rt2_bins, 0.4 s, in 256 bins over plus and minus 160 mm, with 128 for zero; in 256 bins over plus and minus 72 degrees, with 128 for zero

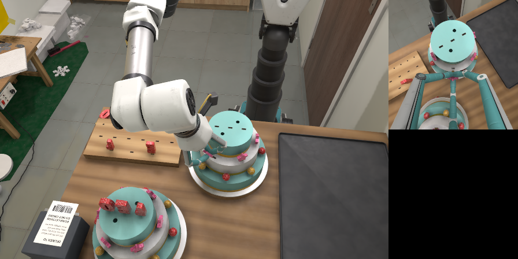R 641 -122 1008, -33 14 -93, 77 61 -18, 2, tips 0 -7 198, 4 1 198, -10 6 199. Base. Camera 1036 -24 1638, -58 -19 -79, -27 96 -4

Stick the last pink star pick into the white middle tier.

0 124 130 126 128 128 128 255 128 128 128 128 128 128 128 128 128 128 128 128
